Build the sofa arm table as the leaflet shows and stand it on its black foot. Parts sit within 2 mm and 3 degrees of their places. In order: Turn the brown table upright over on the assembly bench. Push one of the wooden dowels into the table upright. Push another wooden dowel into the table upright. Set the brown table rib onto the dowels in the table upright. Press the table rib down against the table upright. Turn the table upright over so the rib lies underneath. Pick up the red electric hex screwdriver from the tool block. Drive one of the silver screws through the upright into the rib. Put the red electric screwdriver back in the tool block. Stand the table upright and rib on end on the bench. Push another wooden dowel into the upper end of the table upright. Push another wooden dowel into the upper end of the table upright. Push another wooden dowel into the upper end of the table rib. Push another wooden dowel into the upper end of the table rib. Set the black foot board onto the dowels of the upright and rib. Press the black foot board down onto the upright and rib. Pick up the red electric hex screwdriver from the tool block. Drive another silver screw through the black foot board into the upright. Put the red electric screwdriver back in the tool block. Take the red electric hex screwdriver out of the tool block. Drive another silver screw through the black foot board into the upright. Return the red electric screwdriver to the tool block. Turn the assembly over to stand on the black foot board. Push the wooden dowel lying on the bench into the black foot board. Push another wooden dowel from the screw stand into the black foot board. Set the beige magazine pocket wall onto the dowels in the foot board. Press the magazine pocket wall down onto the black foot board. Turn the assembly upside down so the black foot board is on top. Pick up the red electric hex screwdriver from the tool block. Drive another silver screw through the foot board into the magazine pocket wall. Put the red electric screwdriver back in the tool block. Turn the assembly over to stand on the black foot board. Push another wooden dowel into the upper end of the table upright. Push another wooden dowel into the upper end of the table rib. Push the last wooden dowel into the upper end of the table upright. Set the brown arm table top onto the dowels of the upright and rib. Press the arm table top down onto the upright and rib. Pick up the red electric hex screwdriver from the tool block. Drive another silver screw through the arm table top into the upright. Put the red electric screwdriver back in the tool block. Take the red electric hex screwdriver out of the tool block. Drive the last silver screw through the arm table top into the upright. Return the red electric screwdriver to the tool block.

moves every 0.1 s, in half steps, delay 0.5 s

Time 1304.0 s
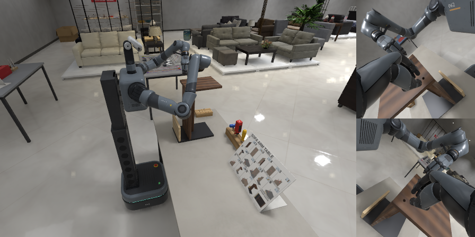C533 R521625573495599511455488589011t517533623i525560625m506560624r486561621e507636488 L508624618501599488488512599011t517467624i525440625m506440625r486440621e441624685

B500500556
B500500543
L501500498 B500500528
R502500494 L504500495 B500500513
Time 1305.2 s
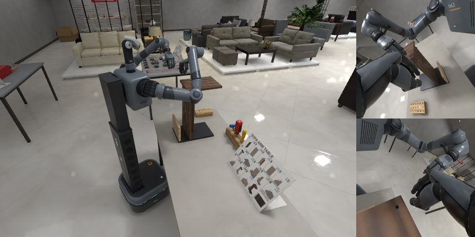C533 R507625617491599508424488564011t517533623i525560625m506560624r486561621e526636533 L477624654506599489451512586011t517467624i525440625m506440625r486440620e390624689

E487499
E460498
E426496
E397495
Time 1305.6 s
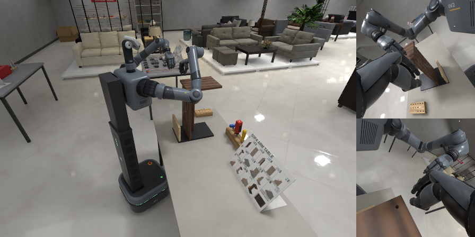C533 R507625618491599508424488564011t517533623i525560625m506560624r486561621e526636533 L477624654506599489451512587011t517467624i525440625m506440625r486440620e390624689

E379494
E377494
E393494
E423496
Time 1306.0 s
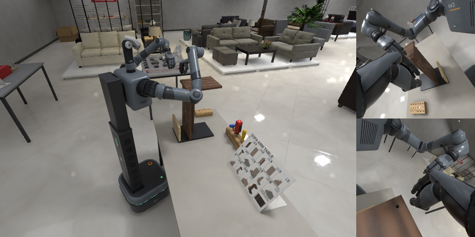C533 R507625618491599508424488564011t517533623i525560625m506560624r486561621e526636533 L477624654506599489451512587011t517467624i525440625m506440625r486440620e390624689

hold
hold
hold
hold
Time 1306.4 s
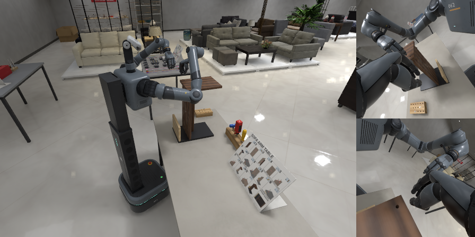C533 R507625617491599508424488564011t517533623i525560625m506560624r486561621e526636533 L477624654506599489451512587011t517467624i525440625m506440625r486440620e390624689

hold
hold
hold
R522494474498516500500t500494500i501505500m500505500r500505500
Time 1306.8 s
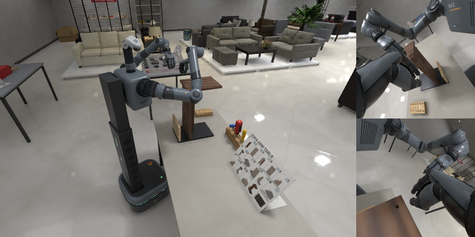C533 R507625618491599508424488564011t517533623i525560625m506560624r486561621e526636533 L477624654506599489451512586011t517467624i525440625m506440625r486440620e390624689

R546486448498532500500t500490500i501510500m500510500r499510500
R555484436498536500500
R555486434498536502500t500494500
R553486438498536502500
R554486442496536500500t500498500i500501500m500501500r500501500
R556488446496536500500t500493500i501506500m500507500r499506500
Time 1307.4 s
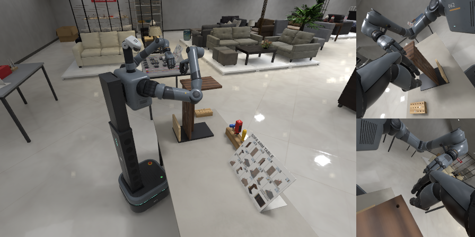C533 R510624614492599508430489570015t517531624i525563625m506563624r486563621e526636526 L477624655506599489451513586011t517467624i525440625m506440625r486440620e390624689

R558492445496536500500t500488500i501512500m500512500r499512500
R562500447496536500500t500484500i501515500m500516500r499515500
R566504449496536500500
R571508452496536500500t500493500m500506500
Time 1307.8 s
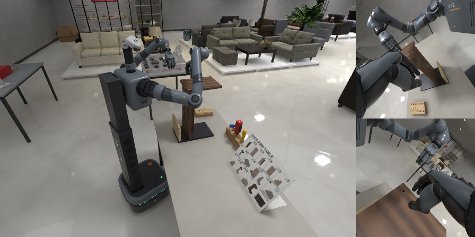C533 R521621602493599509449489586030t517524623i526570625m506570624r485571621e525635514 L478624654506599489451512587011t517467624i525440625m506440625r486440620e390624689

R571512454498536500500i500502500r500502500
R571512454498536500500i500501500r500501500
R571510454496536500500
R573512454496536500500
